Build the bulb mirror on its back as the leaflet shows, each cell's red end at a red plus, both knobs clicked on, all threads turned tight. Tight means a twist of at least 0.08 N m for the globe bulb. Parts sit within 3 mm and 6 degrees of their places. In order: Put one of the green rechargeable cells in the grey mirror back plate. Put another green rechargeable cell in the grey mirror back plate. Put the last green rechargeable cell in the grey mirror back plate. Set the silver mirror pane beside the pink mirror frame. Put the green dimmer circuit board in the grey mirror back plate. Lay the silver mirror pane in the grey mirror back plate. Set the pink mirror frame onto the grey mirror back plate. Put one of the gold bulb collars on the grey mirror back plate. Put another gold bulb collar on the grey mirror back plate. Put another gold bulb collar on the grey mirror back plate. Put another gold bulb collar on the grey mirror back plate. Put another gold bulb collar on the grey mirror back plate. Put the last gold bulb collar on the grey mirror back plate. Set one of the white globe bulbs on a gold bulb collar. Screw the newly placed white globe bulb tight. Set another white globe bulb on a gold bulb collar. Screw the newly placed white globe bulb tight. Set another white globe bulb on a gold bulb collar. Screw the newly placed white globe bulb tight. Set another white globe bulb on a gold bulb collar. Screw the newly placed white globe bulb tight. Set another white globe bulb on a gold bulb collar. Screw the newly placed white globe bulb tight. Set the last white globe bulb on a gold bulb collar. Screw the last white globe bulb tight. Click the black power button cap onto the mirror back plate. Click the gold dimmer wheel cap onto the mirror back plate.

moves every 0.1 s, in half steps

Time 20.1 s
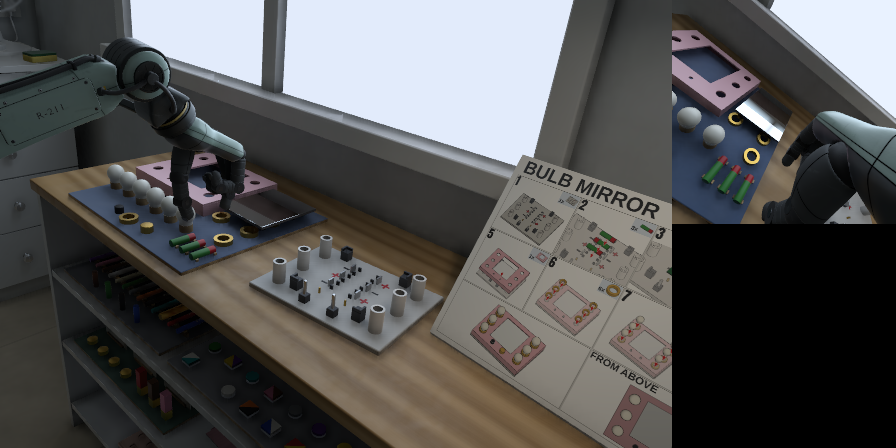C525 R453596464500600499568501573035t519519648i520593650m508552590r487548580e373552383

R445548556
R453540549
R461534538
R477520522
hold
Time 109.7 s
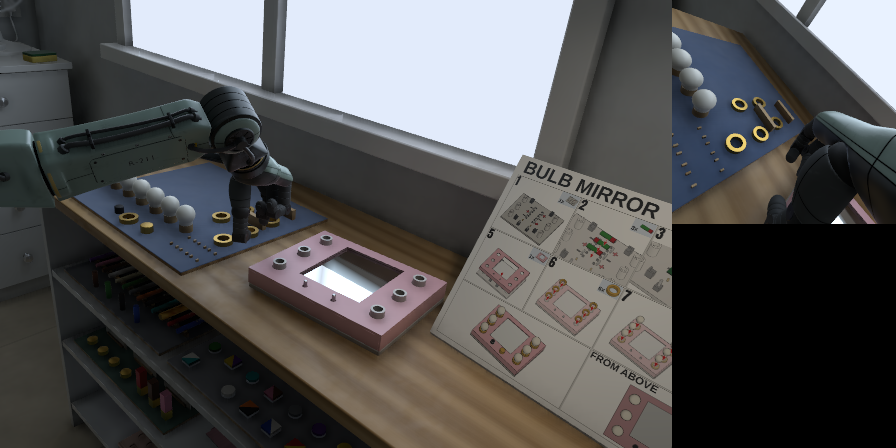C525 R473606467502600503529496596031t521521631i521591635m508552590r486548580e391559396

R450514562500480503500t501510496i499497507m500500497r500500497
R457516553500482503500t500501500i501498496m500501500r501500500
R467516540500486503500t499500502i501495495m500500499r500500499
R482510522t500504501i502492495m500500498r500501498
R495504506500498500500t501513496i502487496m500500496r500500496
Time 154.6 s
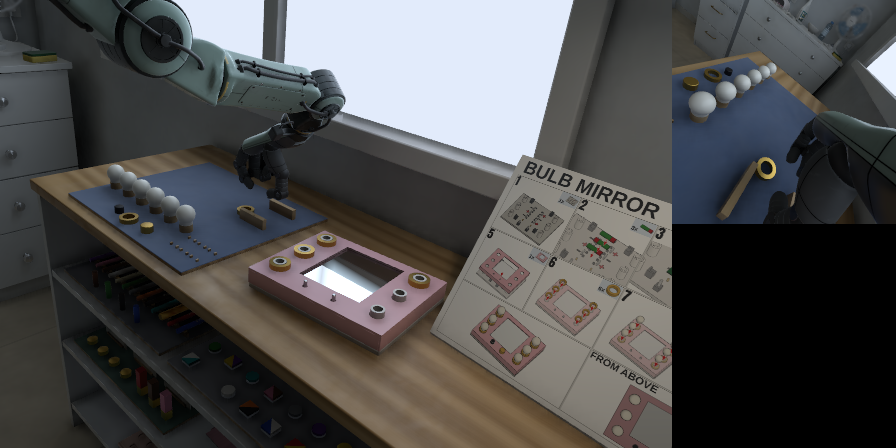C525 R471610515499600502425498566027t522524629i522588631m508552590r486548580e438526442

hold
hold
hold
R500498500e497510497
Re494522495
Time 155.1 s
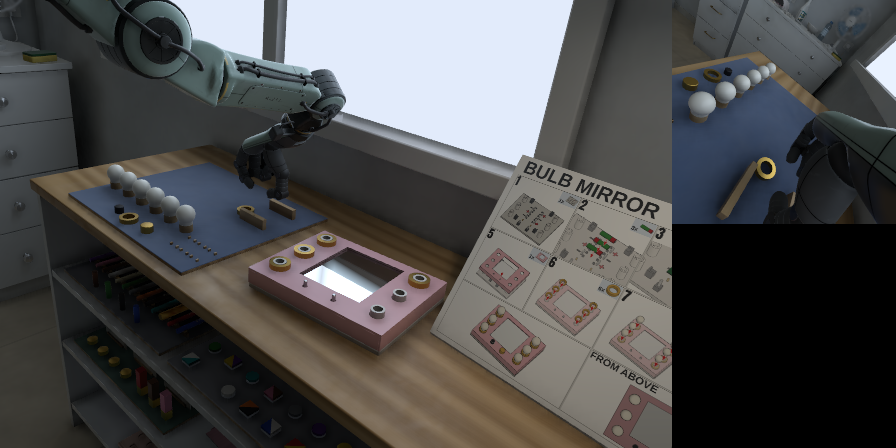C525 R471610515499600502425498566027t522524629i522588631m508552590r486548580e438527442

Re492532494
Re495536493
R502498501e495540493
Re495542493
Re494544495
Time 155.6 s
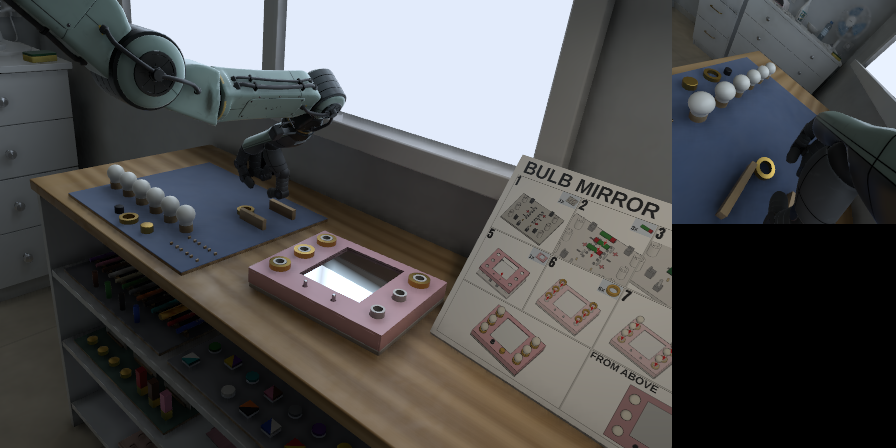C525 R471609515499600502425498566027t522524629i522588631m508552590r486548580e436538440

Re495544496
R500500500e497544497
Re498540499
Re500536500
Re500532500
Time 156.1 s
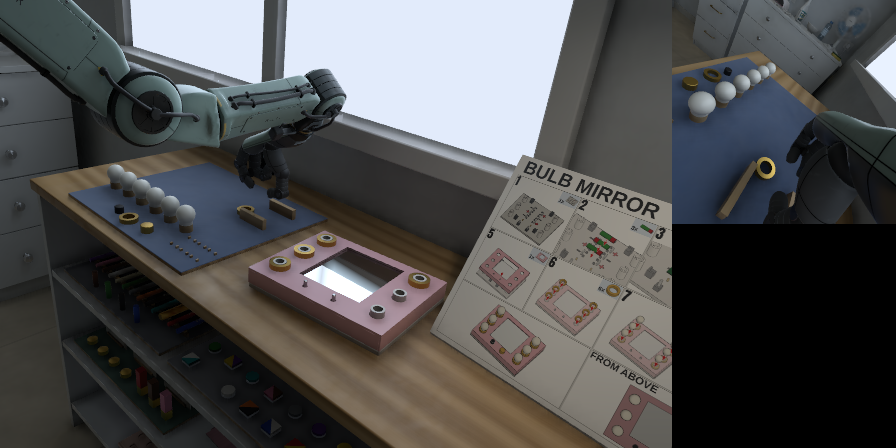C525 R471609515499600502425498566027t522524629i522588631m508552590r486548580e435550439

Re500528500
R500502500e500522500
Re502516501
hold
hold
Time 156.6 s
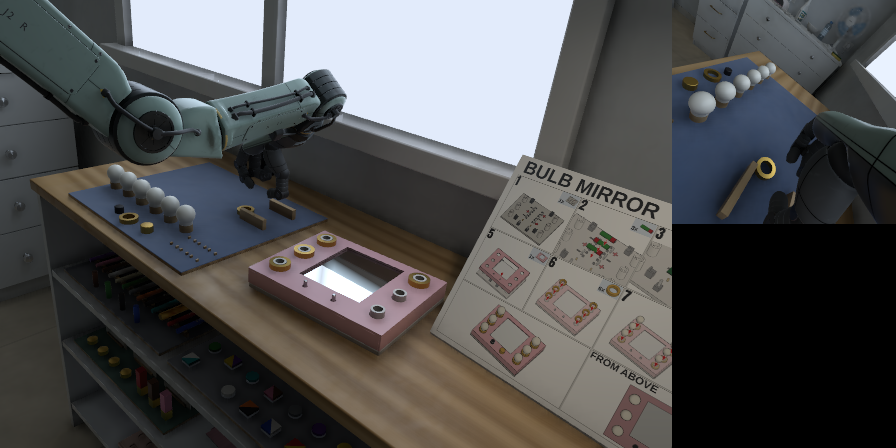C525 R471610515499600502425498566027t522524629i522588631m508552590r486548580e435555439

hold
hold
R483504517500484500500
R466506532499472502500
R476504524499480502500
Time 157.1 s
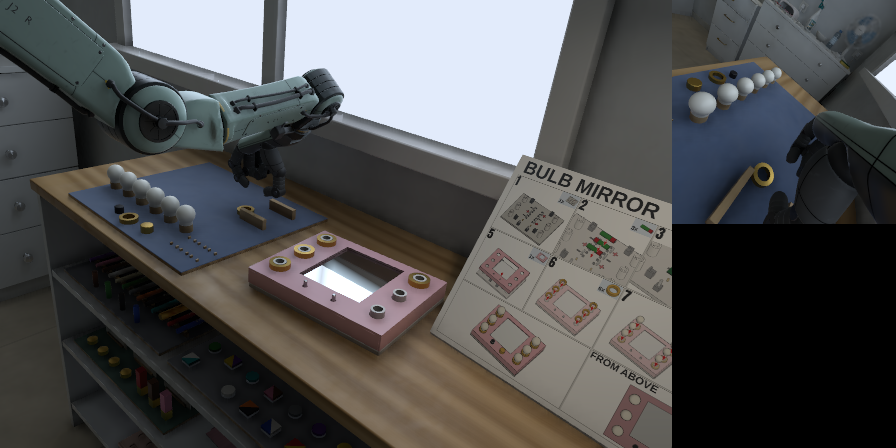C525 R468610518498600501418498557027t522524629i522588631m508552590r486548580e436552444

hold
R500500500
hold
R498502499
R491516492
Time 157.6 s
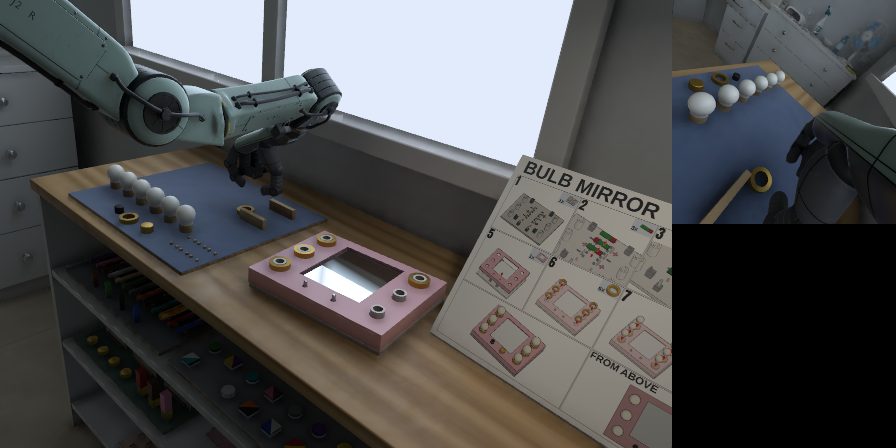C525 R467611519498600501416498555027t522524629i522588631m508552590r486548580e436551445

R483530486
R483542486
R491546492
R497540497
R500526500
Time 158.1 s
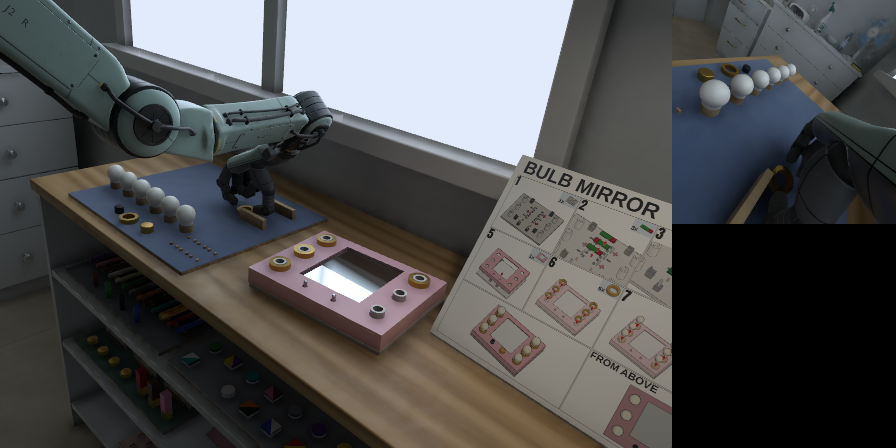C525 R464621517498600501417498555027t522524629i522588631m508552590r486548580e434554443

R500512500
hold
hold
Rt500502500i500498500
Rt500505500i500495500
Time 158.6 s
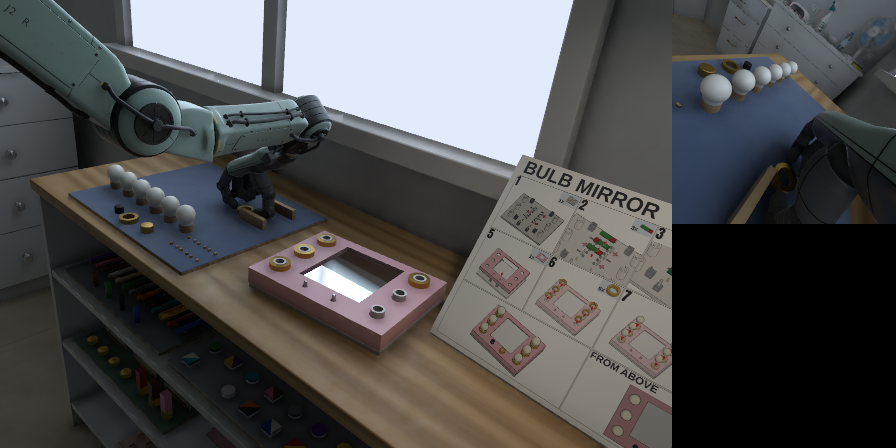C525 R464622517498600501416498555026t522525629i522588630m508552590r486548580e434554443

hold
Rt500504500i500495500
Rt500503500i500495500
hold
Rt500503500i500495500
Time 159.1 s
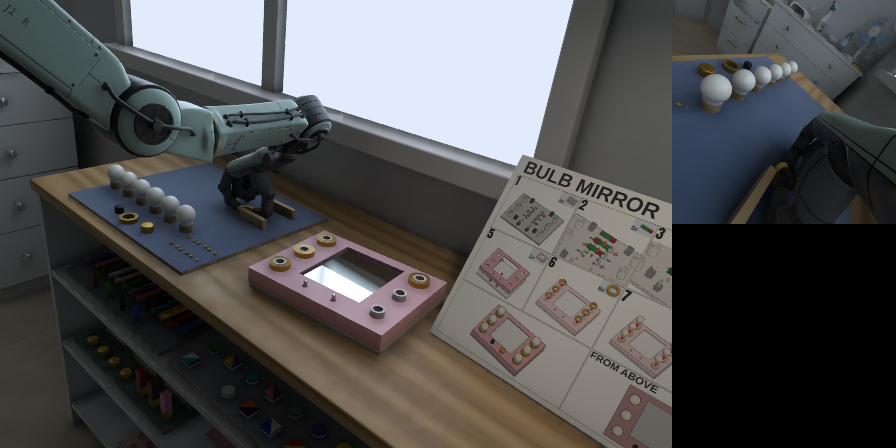C525 R464622517498600501416498555018t522529629i523581630m508552590r486548580e434554443

Rt500503500i500495500
Rt500499500i500499500
R501504498t500502499i500498499m500500498r500500499
Rt501505498i501495498m500499496r500500496
Rt501507498i501493497
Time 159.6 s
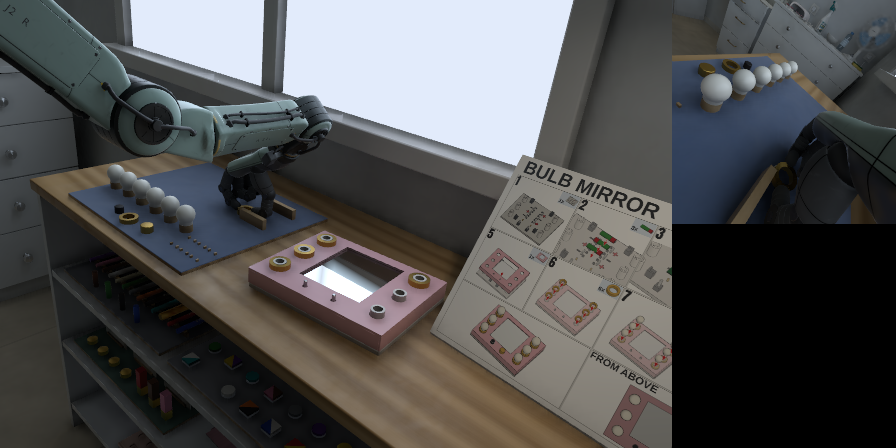C525 R464623517498600501416498555015t522531628i523580630m508552587r487548577e434554443

Rm500500496r500500496
Rt501507498i502491497m500500496r500500497
Rm500500496r500500497
Rm500500496r500501497
Ri501492498m500500496r500501497
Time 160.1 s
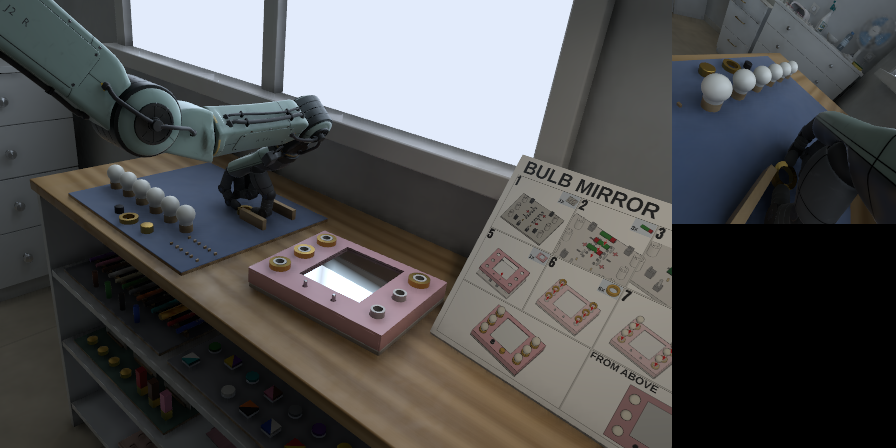C525 R464623517498600501416498555014t522532628i524579630m508552581r486549572e434554443

R499502502
R501496508m500501497r500501497
R503486515
R508470512500504500500
R514456499500508500500m500501498r500502498
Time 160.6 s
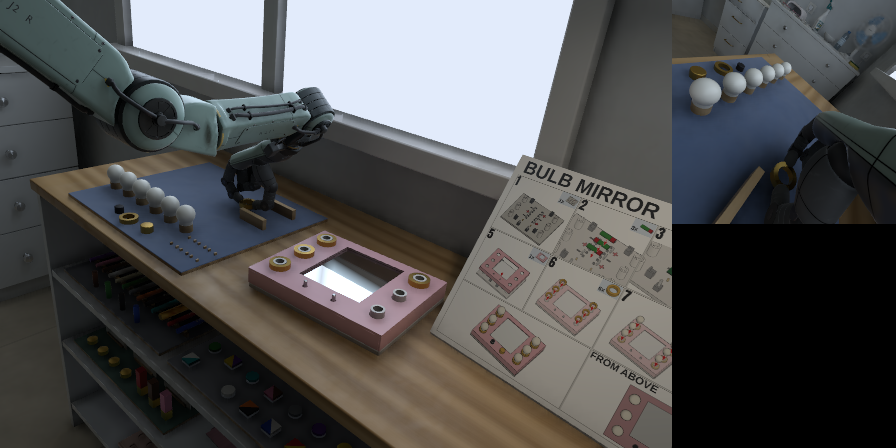C525 R465618519498600501418498557015t523532629i524579630m508553577r486550569e435552444

R529450474500514500500
R543452450500520500500
R553458432500522500500
R559464424500524500500
R563472419499524502500
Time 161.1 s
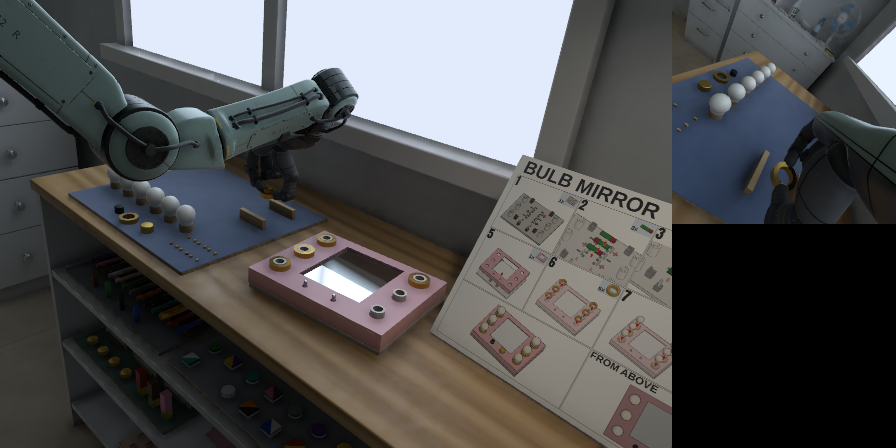C525 R479606503499600502431498572015t523532629i524579630m508554576r486552567e436559433

R564478418499524502500
R567482418500524500500
R567486418497524500500
R567490418497524500500
R567492418498524499500
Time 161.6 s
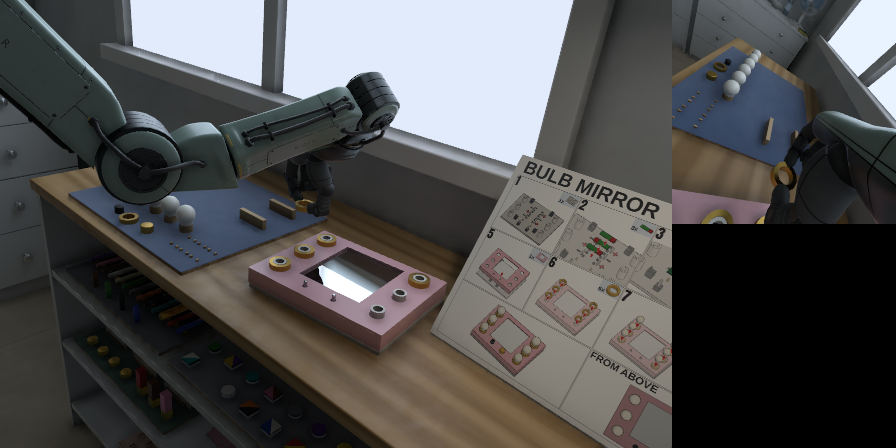C525 R497602480499600502450497586015t523532629i524579630m508554576r486552567e441561420

R564494418500524500500
R565494419500524500500
R567498418498524499500
R567500418498524499500
R564504418498524499500
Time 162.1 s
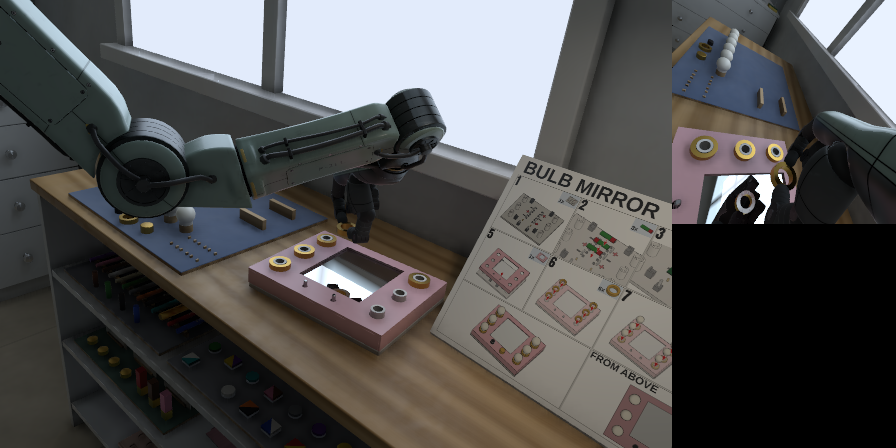C525 R516601456499600503471497596015t523532629i524579630m508554576r486552567e447560408

R564506418498524499500
R565510419498524499500
R562514424498522499500
R554518433498520499500
R544524446498518499500
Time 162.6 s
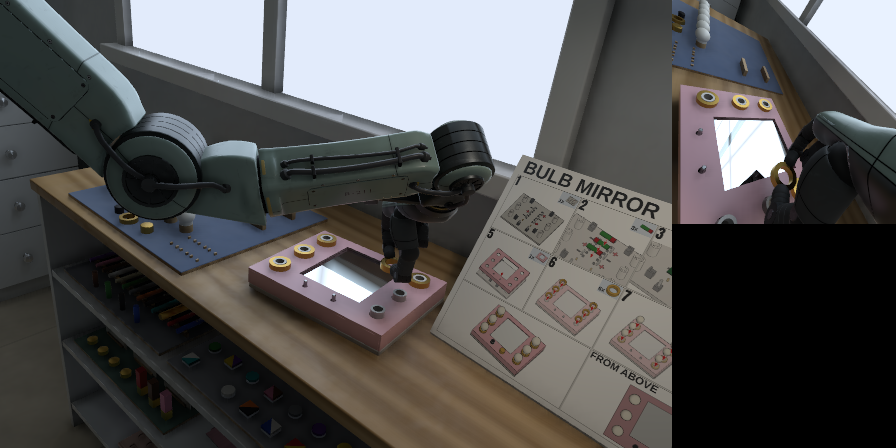C525 R532605435499600502493498600015t523532629i524579630m508554576r486552567e454555398

R526532467498512499500
R510536488
R501524498
hold
hold
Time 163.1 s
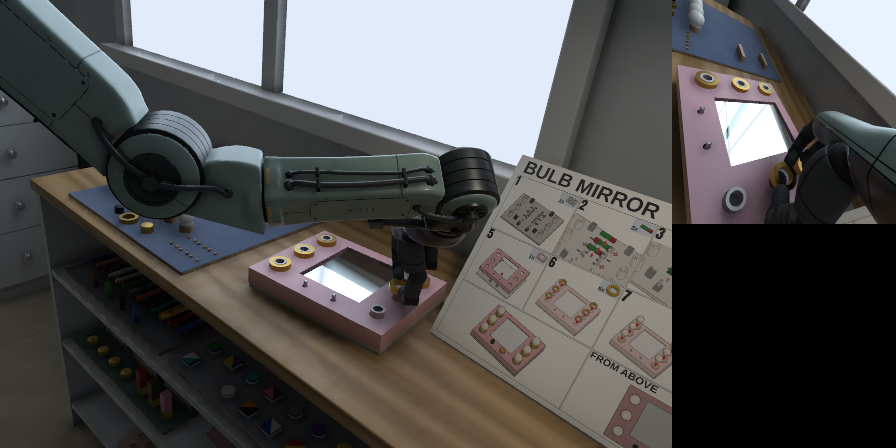C525 R535611432500600502496498600015t523532629i524579630m508554576r486552567e456553396

hold
R499500502
hold
R499500502
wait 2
R499502502497500500500
R499506502
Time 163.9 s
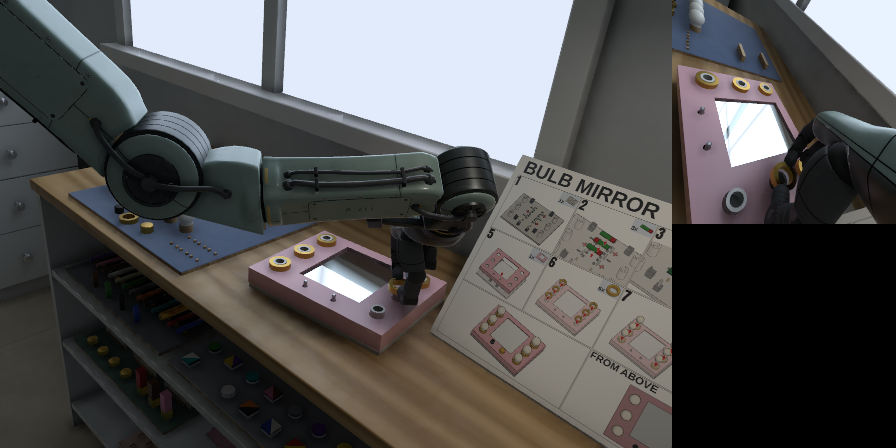C525 R535611433500600501496499600015t523532629i524579630m508554576r486552567e455554396

R499508502497500500500
R497506500
R500504503
R503502503
R506502502
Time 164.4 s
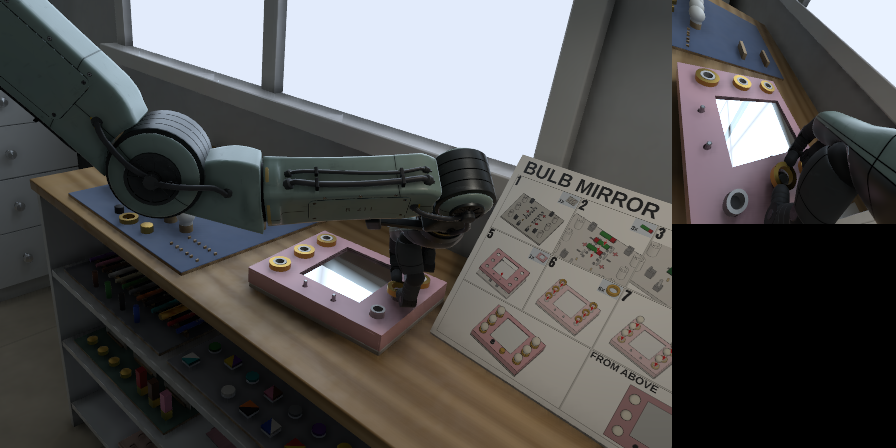C525 R535612433500600500496500600015t523532629i524579630m508554576r486552567e456553397

R506502499
R504502495
R501502493
R497502495
R495502496
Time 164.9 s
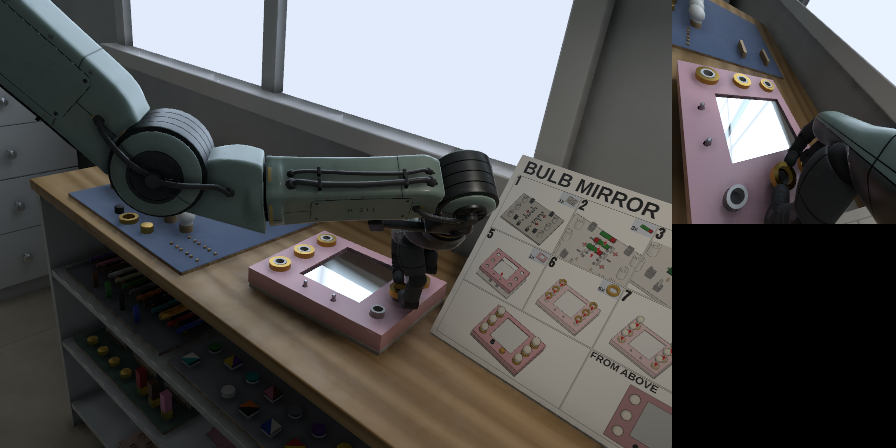C525 R535613432500600500496500600015t523532629i524579630m508554576r486552567e456553396

R494502501
R495502503
R497502503
R502502504
R502504501
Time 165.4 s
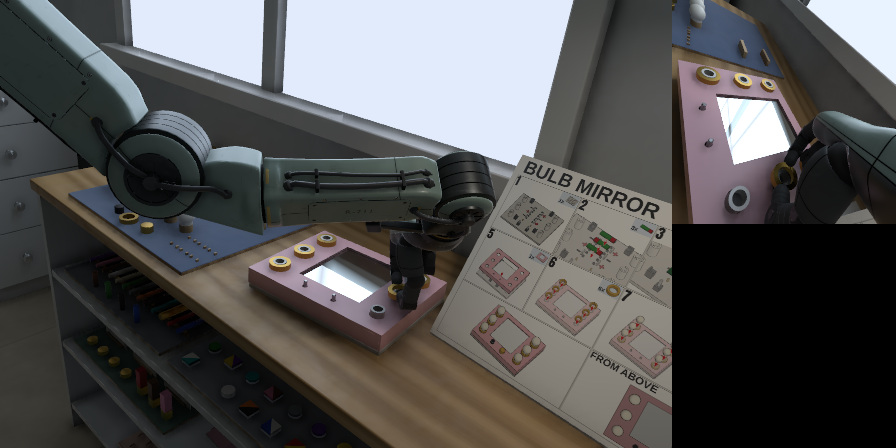C525 R535613433500600500496500600015t522532629i524579630m508554576r486552567e456553397

R500506500
R500506500
R500504500
hold
hold
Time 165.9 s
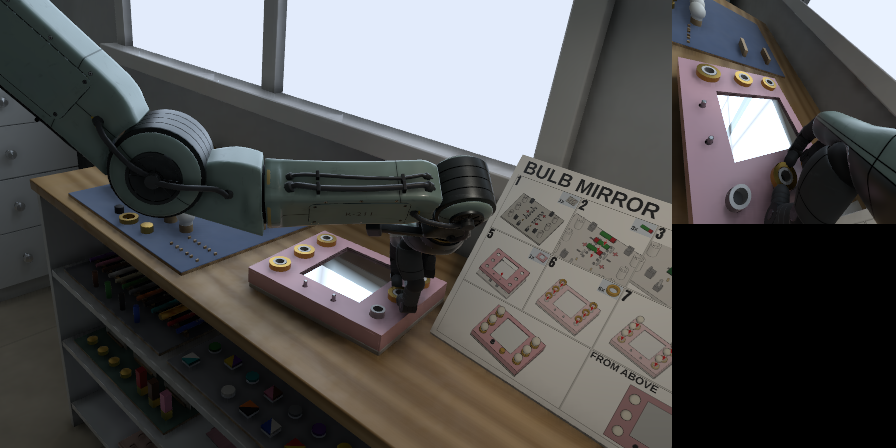C525 R535615433500600500496500600015t523532629i524579630m508554576r486552567e456553396

R500500500t501505498i501493497
Rt500502499i500498499
Rt500499500i500501500
hold
Rt500499500
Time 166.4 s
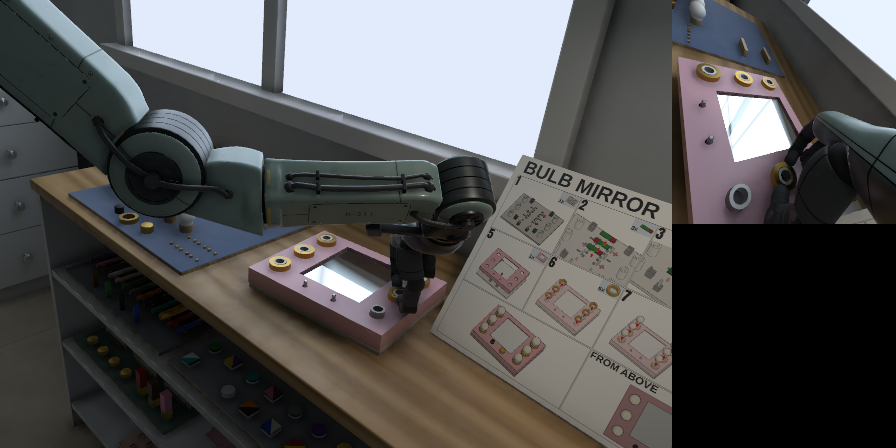C525 R535615433500600500496500600017t523531629i523581631m508554576r486552567e456553396

Rt500499500i500501500
Rt500496500i500503500
Rt500492501i499507500m500499504r500498504
Rt500494500m500499507r500497507
Rt500498500i499503500m500500507r500497509
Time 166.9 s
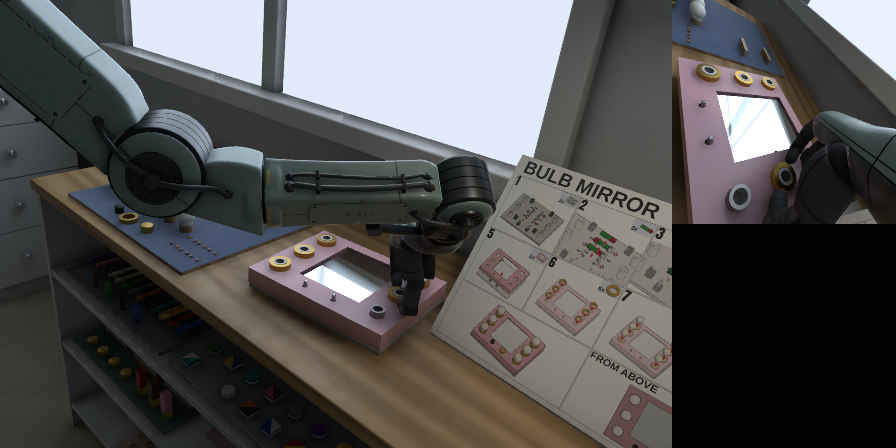C525 R535615433500600500496500600027t523524629i523587631m508553579r487550571e456553396

R500498500m500500507r500499507
R496484502t499500500i499501500m500500507r500500505
R491472505500498500500r500500503
R473476514500490500500m500500503
R454486525500484500500r500500501
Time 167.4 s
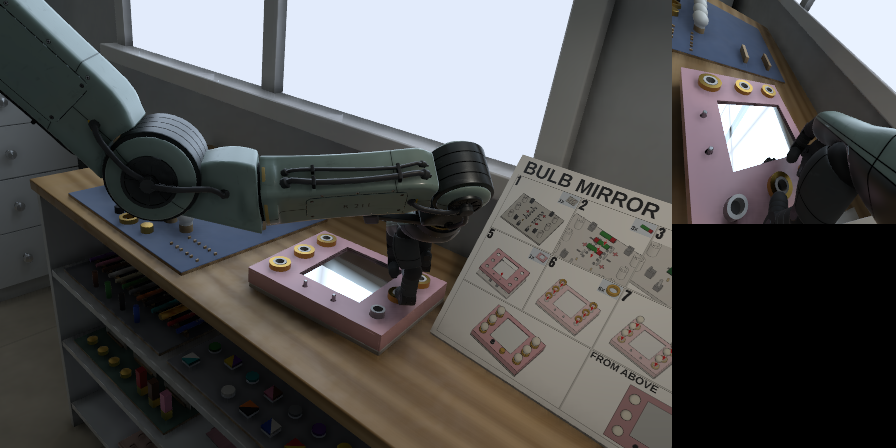C525 R532610434500600500493500600028t522524629i522589631m508553589r487548579e454555397

R440492533500480500500m500500501
R429494540500478503500
R424496544500476503500
R421498544502474501500
R422498542502476501500
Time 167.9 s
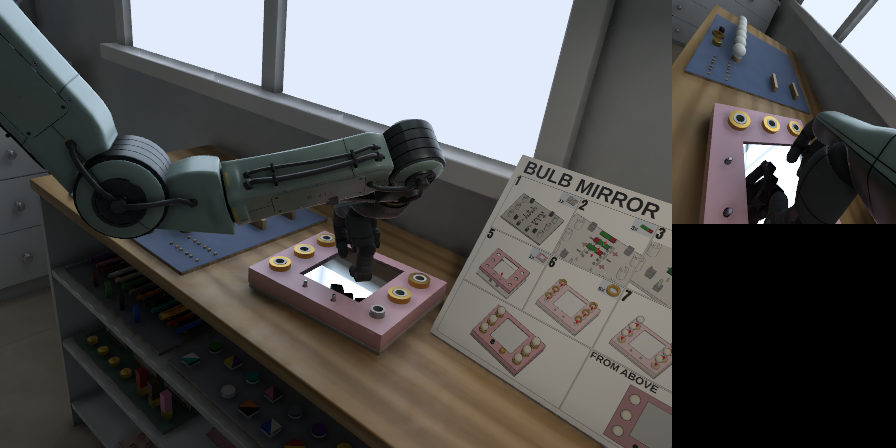C525 R512608445501600500471500596028t522524629i522589631m508553590r487549579e442564402

R427498539500476503500
R437498536500478503500
R450498529500484503500
R472500516500490503500
R491500505
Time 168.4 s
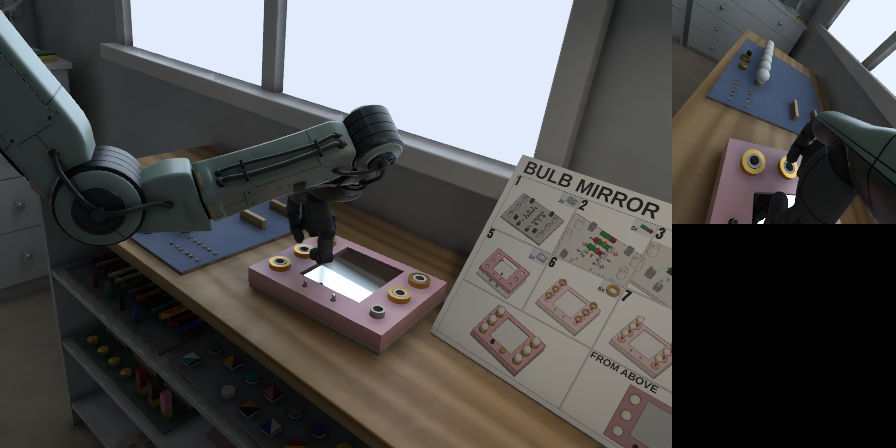C525 R497608453500600500455500589028t522524629i522589631m508553590r486549579e435569406

hold
hold
hold
hold
R501500498
hold
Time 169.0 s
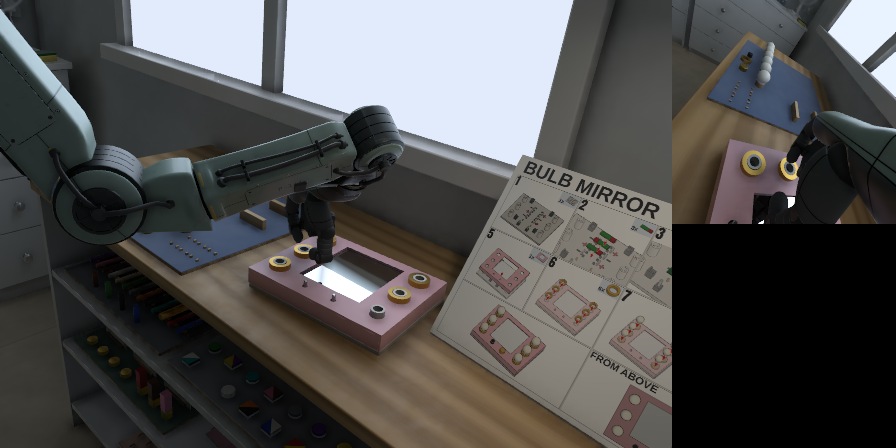C525 R497608453499600500455500589028t522524629i522589631m508553590r487549579e435568406

hold
hold
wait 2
R500502500e496488499
Re494478498
Re493472497
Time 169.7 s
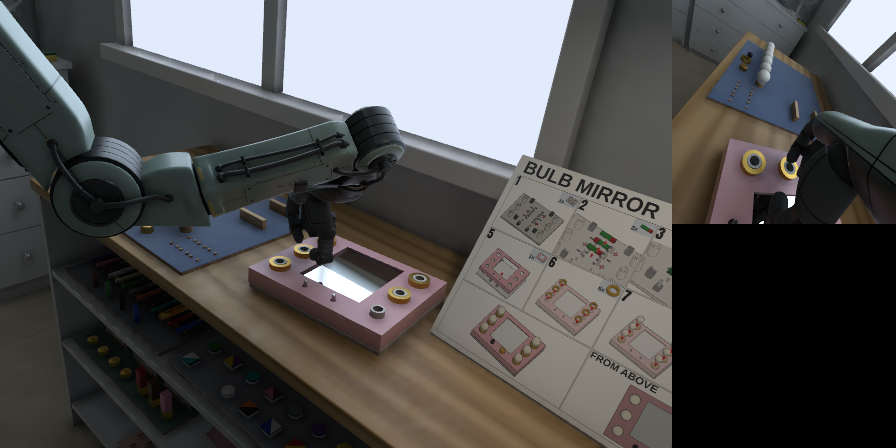C525 R497608453499600500455499589028t522524629i522589631m508553590r486549579e435566406

Re491470498
Re493466499
Re493466499
Re494466498
Re494468498
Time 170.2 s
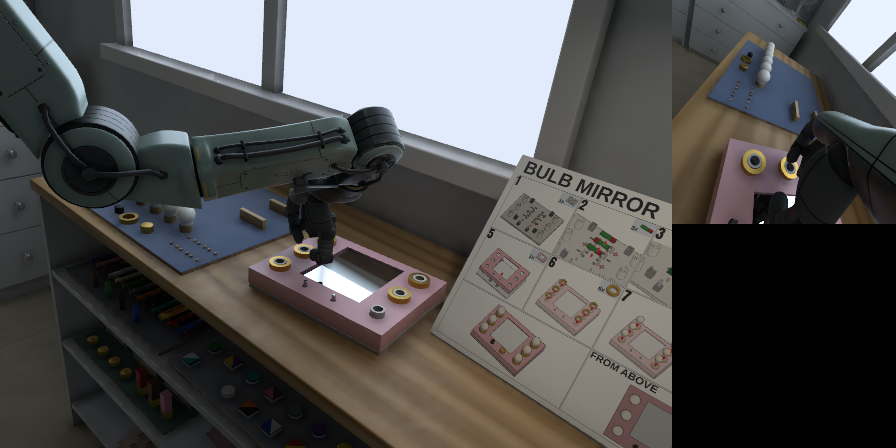C525 R497608453499600500455499589028t522524629i522589631m508553590r487549579e434556405

R500498500e496470499
Re497474497
Re497480497
R500498500
hold
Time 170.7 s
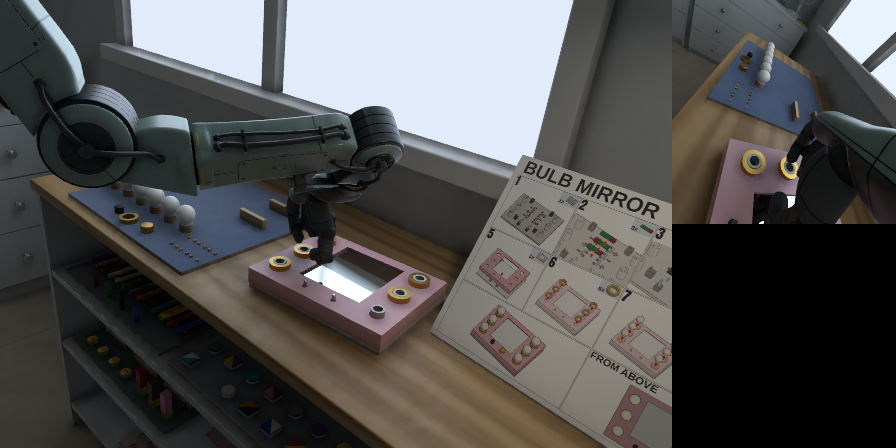C525 R497608453499600500455499589028t522524629i522589631m508553590r486549579e433550405

hold
hold
R472500516498492499500
R442500530500482497500
R422498542501476498500
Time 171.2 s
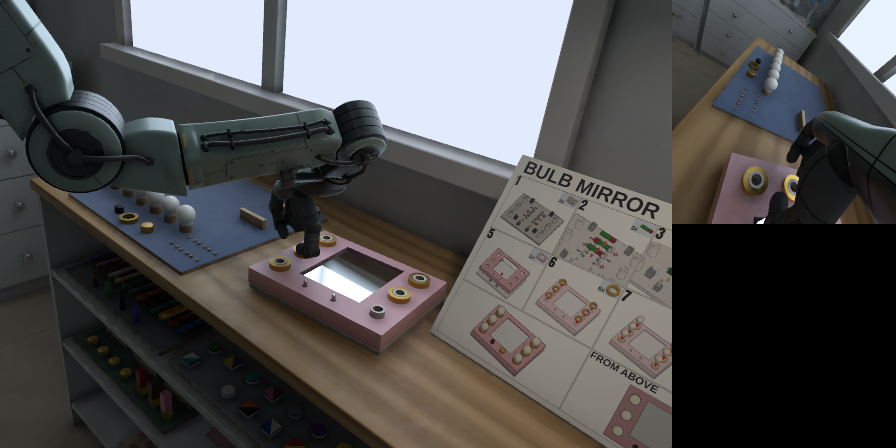C525 R489608458501600500447500585028t522524629i522589631m508553590r487549579e429552406

R414498549502474501500
R410500551500472503500
R407500551500470503500
R406498553502470501500
R404498551502468501500
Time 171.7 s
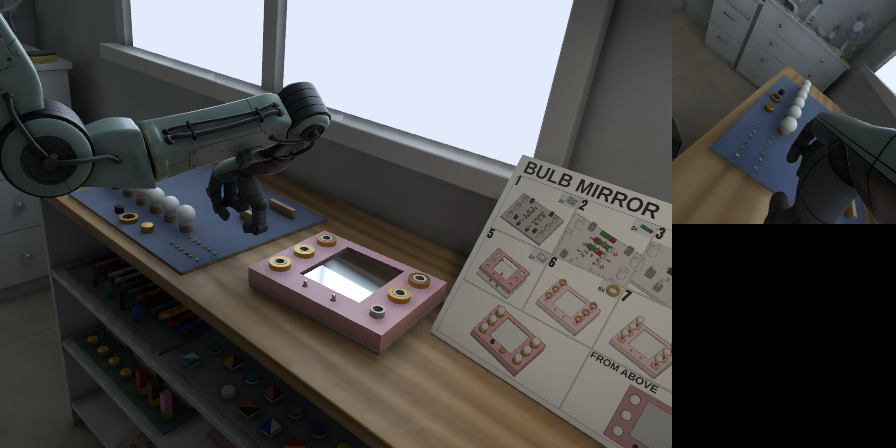C525 R463608472500600500425500567028t522524629i522589631m508553590r487549579e417557411

R406498553500468503500
R406500553500470503500
R406500553500470503500
R406498553502470501500
R406498553502470501500
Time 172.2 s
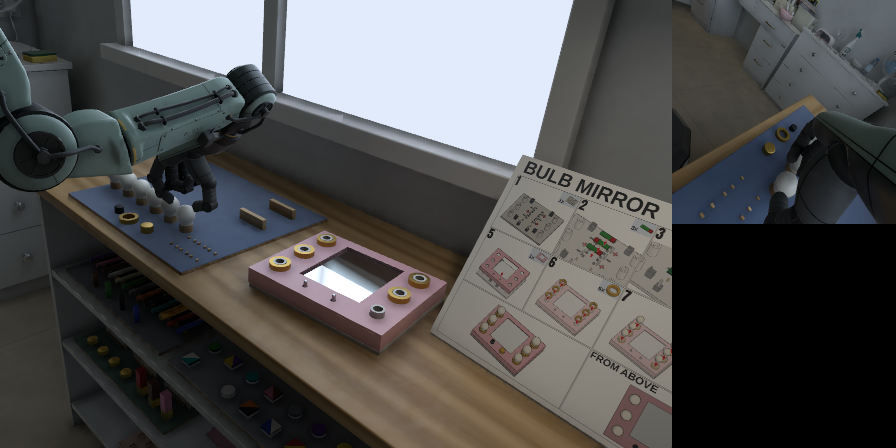C525 R436607487500600500409500541028t522524629i522589631m508553590r487549579e408558416

R406500553500470503500
R410500551502472504500
R417498549502474504500
R429496540500478503500
R444498532500482503500
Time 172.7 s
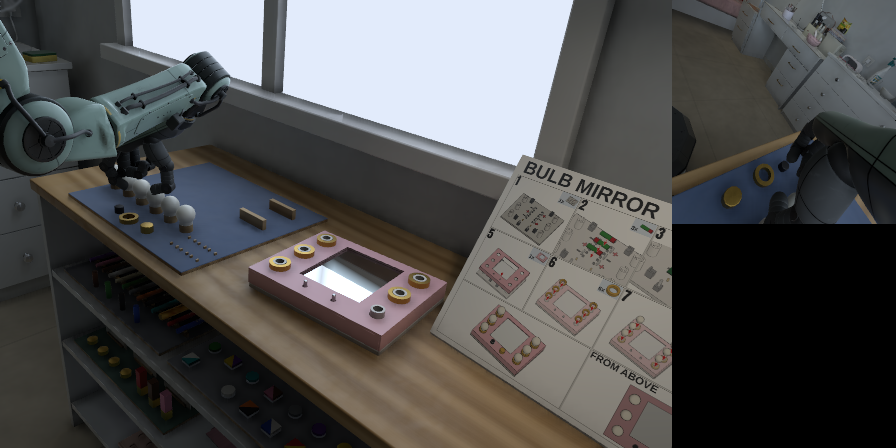C525 R414607499499600499402499518028t522524629i522589631m508553590r486549579e403557424

R468498518502490501500
R491498508
hold
hold
R496510486
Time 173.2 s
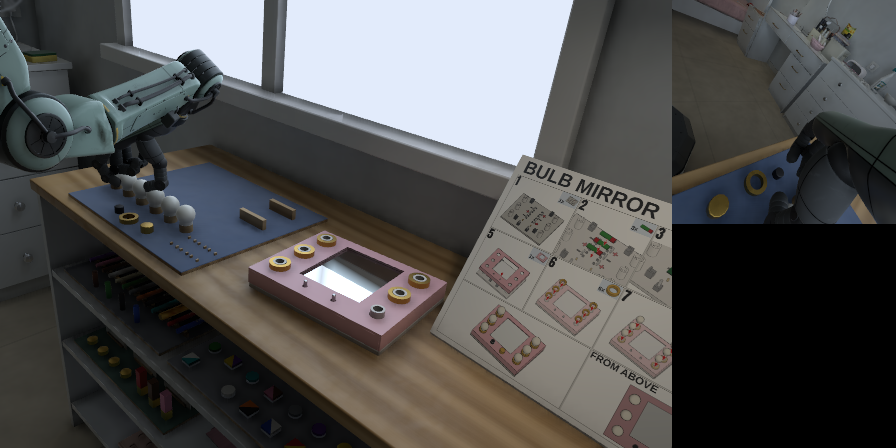C525 R411607501499600500401499515028t522524629i522589631m508553590r486549579e402556426

R490524477
R491538482502500501500
R496548492
R500550497
R500544500
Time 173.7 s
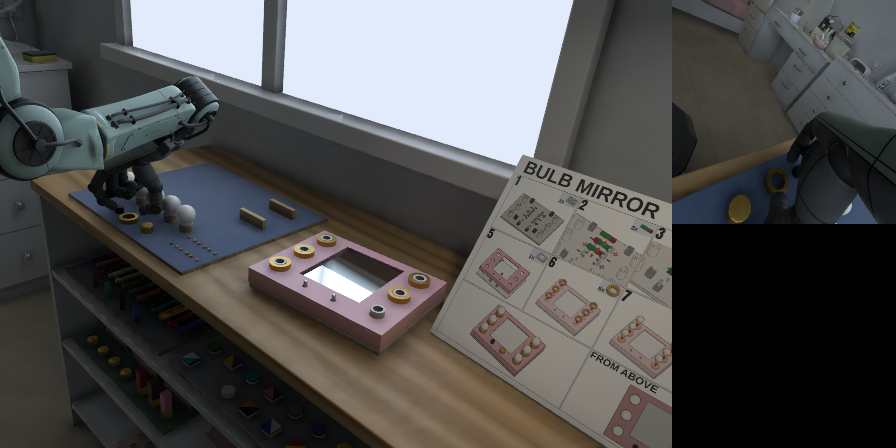C525 R409619497498600500401498515028t522524629i522589631m508553590r486549579e400558422

R500532500
R500522500
R500510500500500500500
Rt500502500i500498500
Rt501505500i501495500
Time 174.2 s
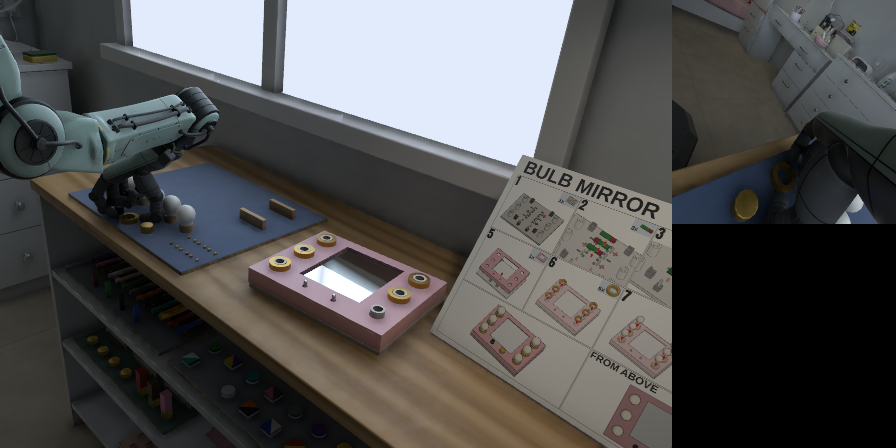C525 R409622497498600501401498515027t522524629i522589630m508553590r486549579e401558423

hold
Rt500505500
Ri500495500
Rt500503500
Rt500503500i500495500
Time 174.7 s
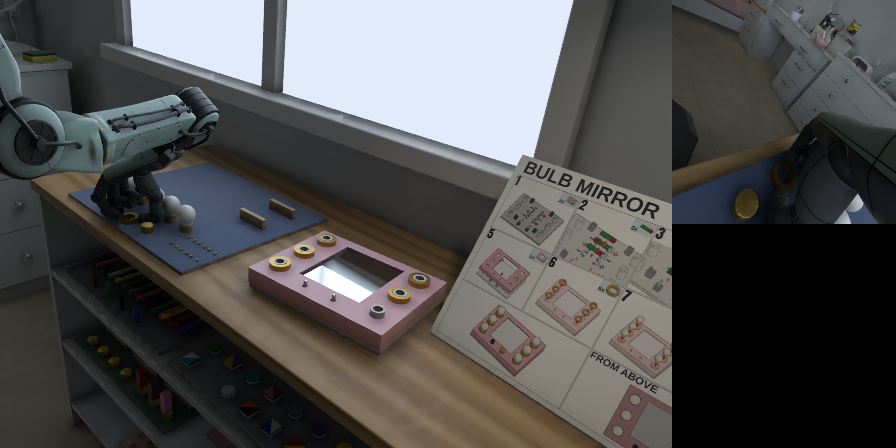C525 R410622498498600501401498515020t522528629i523582630m508553590r486549579e401558423

Rt500503500i500495500
Rt500504500
Ri500496500
Rt500501500i500499500
Rt501503499i501496499m500500497r500500498
Rt501507497i501493497m500499496r500500496
hold
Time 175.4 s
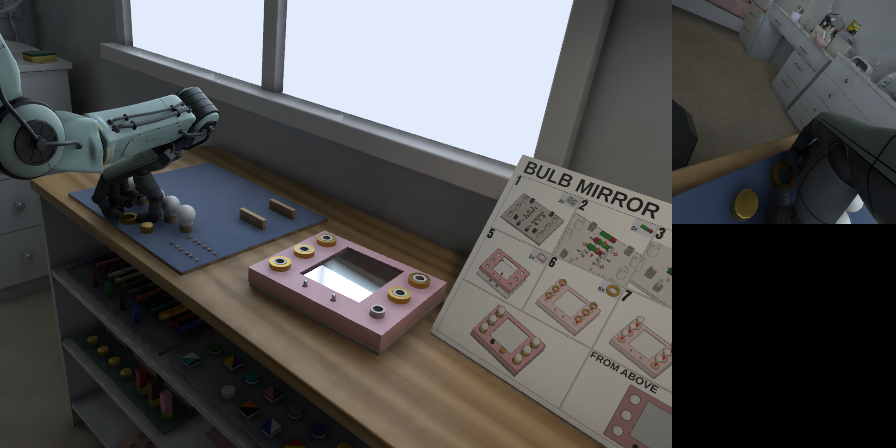C525 R410623498498600501401498515016t522531628i523579630m508552587r487549577e401558423

Rt500507498i501492497m500500496r500500497
Rm500500496r500500497
Rm500500496r500500497
Ri501492498m500500496r500501497
R498504499m500500496r500501497
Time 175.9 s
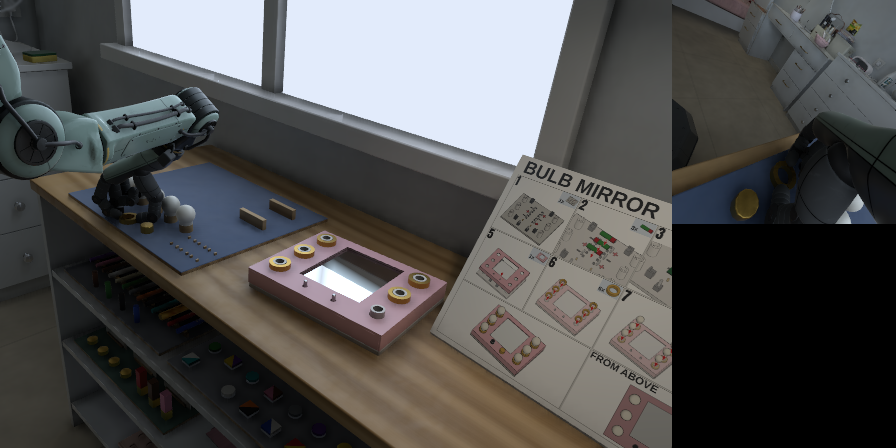C525 R410623497498600501401498515015t522532628i523579630m508552581r487549572e401558423

R498502499
R498492499t501506498m500501497r500501497
R501480498
R507464495500504500500
R517454488500510500500m500501499r500501498
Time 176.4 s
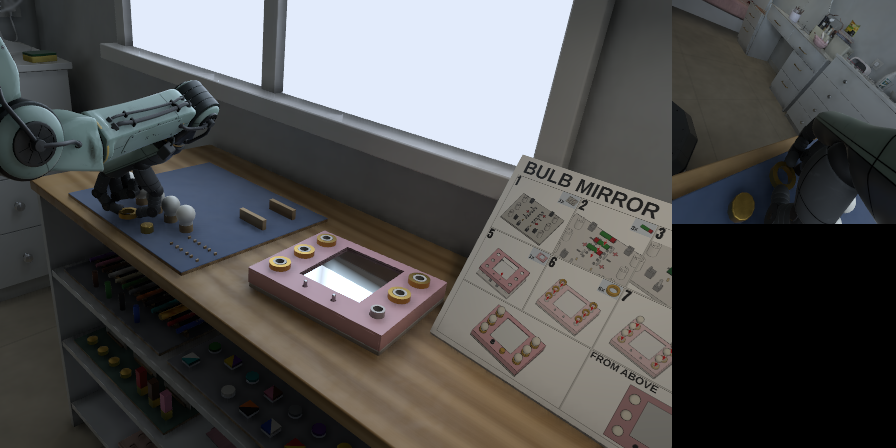C525 R410618497498600501401498516015t523532629i523579630m508553577r486551569e400558422

R540458473500520500500
R561466459499528502500
R576472448499532502500
R584478444500536500500
R588484442498538499500
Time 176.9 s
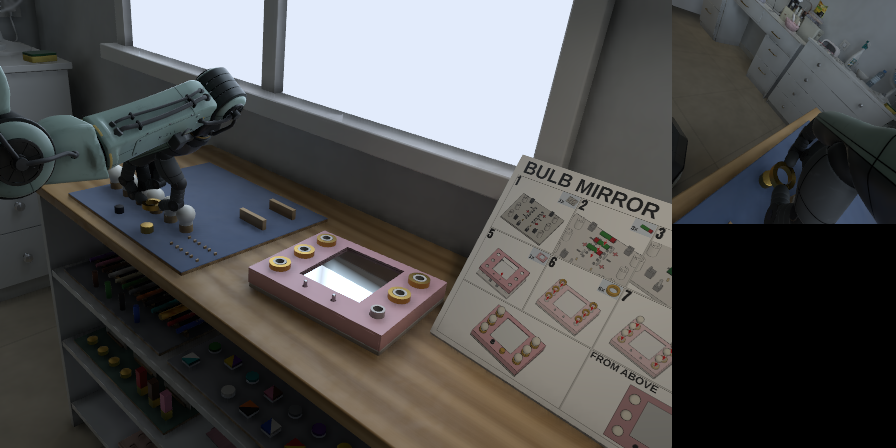C525 R427609486498600502409497542016t523532629i523579630m508554576r486551567e402560412

R586488441498536499500
R588490442498536499500
R589490441498538499500
R589492441498538499500
R588494442498536499500
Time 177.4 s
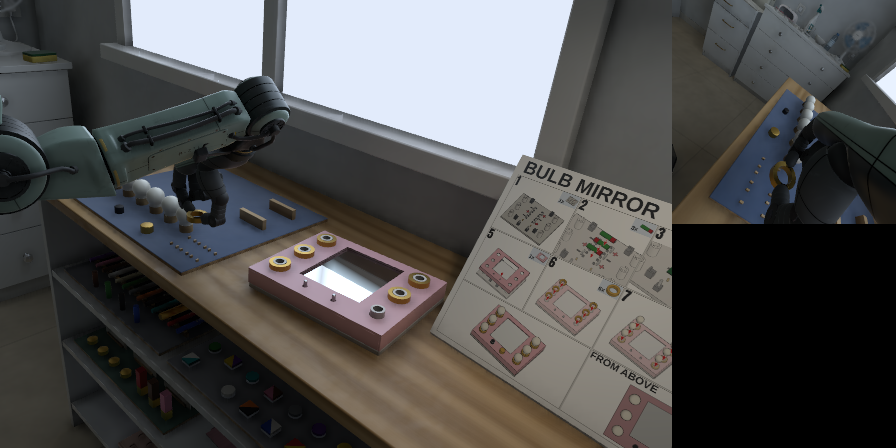C525 R452605469498600503430497571016t523532629i523579630m508554576r486551567e406561405

R588496442498536499500
R589496441498538499500
R589496441498538499500
R589498441498536499500
R591498442497536497500
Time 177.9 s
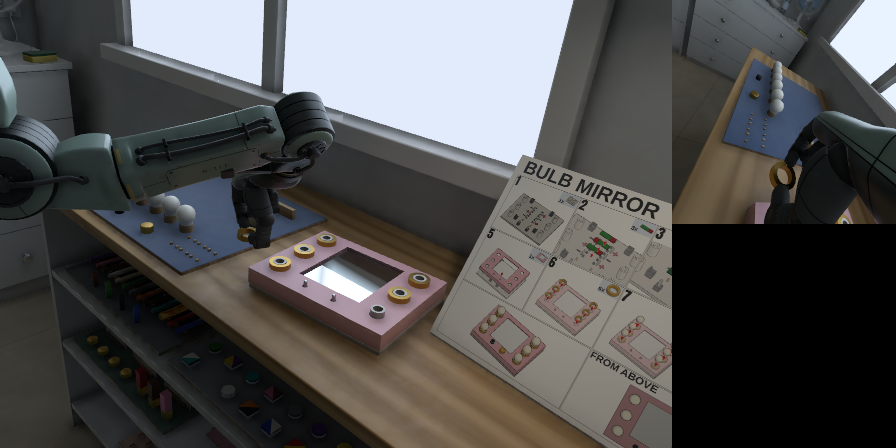C525 R476604453498600503459496591016t523532629i523579630m508554576r486551567e413560400

R591498442497536497500
R589500441498526499500
R589500441498514499500
R591502442
R591504442500502497500
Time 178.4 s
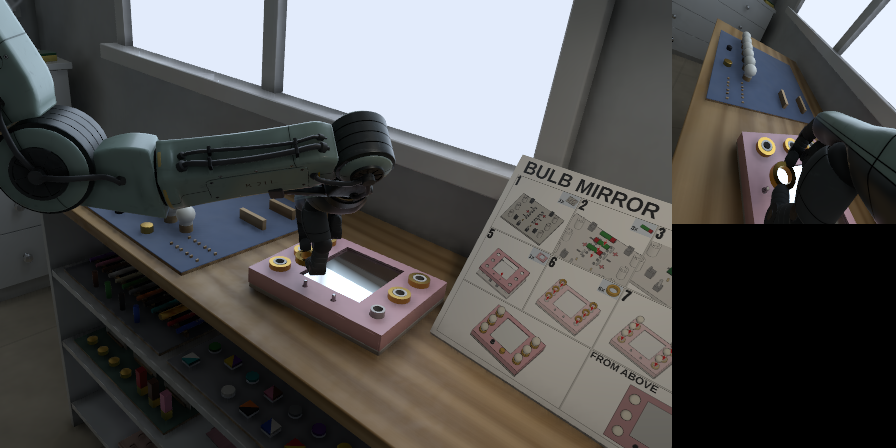C525 R501605436499600502479497598016t523532629i523579630m508554576r486551567e428554397

R588504442
R584504444
R574506450
R562510458
R539522475
